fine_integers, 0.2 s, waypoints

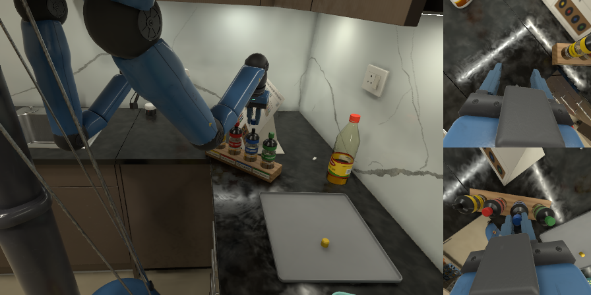R 635 -64 214, 23 11 -97, 45 -89 0, 20. L 480 308 183, 62 0 -79, 0 -100 0, 64. Base. Camera -138 -650 616, 63 61 -48, 71 -70 5
63509,-6447,21431,-29751,-7164,-3869,1990,47997,30771,18334,29670,56,10247,6419,0,0,0

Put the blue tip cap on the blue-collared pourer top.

63530,-6445,21096,-29745,-7170,-3887,1404,47991,30782,18337,29668,57,10251,6419,0,-6,-2
